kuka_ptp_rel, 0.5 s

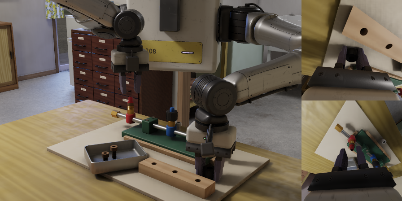R joints 119 23 -115 130 -76 65 -109, 349 -59 137, 0 0 -100, -45 89 0, 26. L joints 87 36 -99 91 -93 79 46, 568 185 24, 0 0 -100, -16 -99 0, 27. Torso joints 566. Base. Camera 1335 248 417, -93 -23 -29, -24 97 0

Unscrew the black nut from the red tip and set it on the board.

R: PTP_REL {A1 -2.55, A2 -0.84, A3 -1.89, A4 0.31, A5 -4.09, A6 -1.49, A7 2.03}
L: PTP_REL {A1 0.00, A2 0.01, A3 0.00, A4 -0.04, A5 -0.01, A6 -0.02, A7 -0.05}
L: GRIP(42.3)
